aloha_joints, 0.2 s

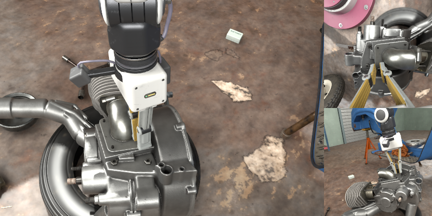R joints 37 102 69 -38 15 68, 358 -307 339, -13 -10 -99, 91 37 -16, 13. Camera 24 -275 871, 60 -11 -79, -4 -99 10
[0.642, 1.777, 1.206, -0.660, 0.260, 1.183, 0.09]

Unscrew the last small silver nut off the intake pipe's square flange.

[0.650, 1.783, 1.178, -0.562, 0.296, 0.750, 0.16]
